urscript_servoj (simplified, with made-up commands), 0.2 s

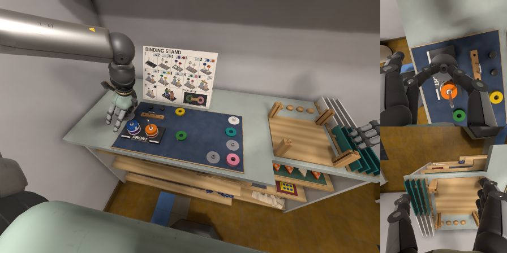R joints -20 129 12 96 -73 35 23, 472 -504 240, 0 0 -100, 0 100 0, 126, tips 0 -75 145, 23 74 147, 0 74 147, -23 74 147. L joints 129 44 -135 111 -79 4 -49, 517 379 147, 10 33 -94, 96 -28 0, 12, tips 0 16 145, 23 -79 145, 0 -14 146, -23 -89 140. Torso joints 674. Base. Head 12 50. Camera 130 15 596, 63 13 -77, 20 -98 0
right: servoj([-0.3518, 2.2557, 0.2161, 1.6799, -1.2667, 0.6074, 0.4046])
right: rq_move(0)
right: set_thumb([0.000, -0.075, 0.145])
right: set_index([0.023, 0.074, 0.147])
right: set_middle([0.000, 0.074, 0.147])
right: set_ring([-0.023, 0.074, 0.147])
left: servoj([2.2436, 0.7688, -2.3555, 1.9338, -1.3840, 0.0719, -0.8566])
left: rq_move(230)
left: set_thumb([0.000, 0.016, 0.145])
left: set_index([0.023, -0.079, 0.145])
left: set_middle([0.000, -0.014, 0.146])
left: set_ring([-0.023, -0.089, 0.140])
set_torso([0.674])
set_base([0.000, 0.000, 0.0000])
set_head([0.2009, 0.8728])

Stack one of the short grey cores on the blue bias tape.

left: servoj([2.2057, 0.7678, -2.3606, 1.9321, -1.3597, 0.0401, -0.8442])
left: rq_move(255)
left: set_thumb([0.000, 0.006, 0.141])
left: set_middle([0.000, 0.001, 0.140])
left: set_ring([-0.023, -0.090, 0.140])
set_base([0.000, 0.000, -0.0003])
set_head([0.1993, 0.8730])
